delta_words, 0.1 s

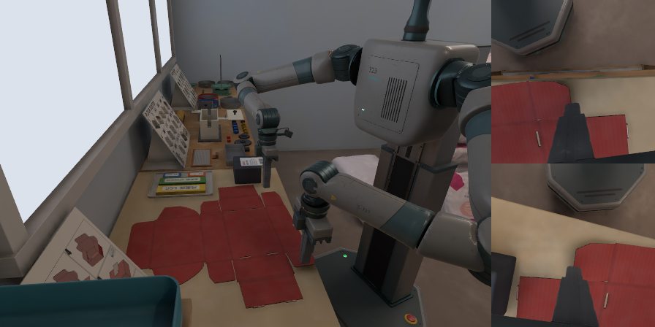R 89 592 1005, 2 100 -8, 20 -8 -98, 0. L 170 594 618, -1 100 8, 20 8 -98, 0. Base. Camera 644, 1 45 89, 100 -1 0

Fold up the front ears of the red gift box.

R left 3 down 32 away 18 tipnear 10 tipright 2 L right 5 down 32 near 17 tipaway 10 tipleft 2 open 1 B500500500
